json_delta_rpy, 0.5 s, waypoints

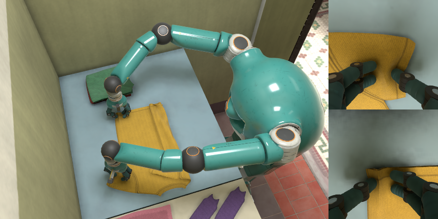R 627 -201 18, 0 0 -100, -100 -5 0, 19, tips 0 -18 146, 12 18 146, -12 18 146. L 677 95 17, 0 0 -100, 89 -45 0, 21, tips 0 20 145, 12 -18 146, -12 -18 146. Base. Camera 598 664 1340, -12 -53 -84, -97 23 -2

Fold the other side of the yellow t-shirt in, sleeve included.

{"right": {"position": {"x": -6.6, "y": -0.6, "z": -1.2}, "grip": 0.02, "thumb": {"thumb_x": 0.0, "thumb_y": 9.4, "thumb_z": 0.0}, "index": {"index_x": 0.0, "index_y": -9.2, "index_z": 0.4}, "middle": {"middle_x": 0.0, "middle_y": -8.9, "middle_z": 0.4}}, "left": {"position": {"x": -6.3, "y": 3.5, "z": -3.4}, "rotation": {"roll": -0.1, "pitch": 0.2, "yaw": 0.0}, "grip": 0.05, "thumb": {"thumb_x": 0.0, "thumb_y": -7.6, "thumb_z": 0.7}, "index": {"index_x": 0.0, "index_y": 7.1, "index_z": 0.6}, "middle": {"middle_x": 0.0, "middle_y": 7.1, "middle_z": 0.6}}, "base": {"forward": 0.1, "left": 0.0, "turn_left": 0.0}}
